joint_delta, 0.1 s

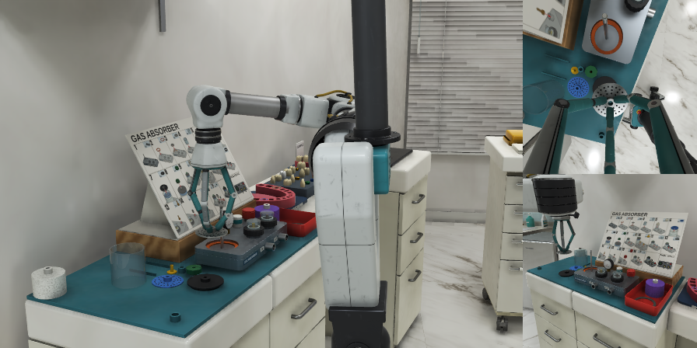R joints 58 87 -46 117 -87 99 57, 375 -389 154, -1 1 -100, -88 47 1, 13, tips 0 -13 198, 13 7 199, -10 6 199. Torso joints 323. Base. Camera -52 1100 665, 19 -95 -24, -98 -20 -1

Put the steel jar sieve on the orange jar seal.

R508542519430517520459487t500512496i482489492m517492493 B500500500
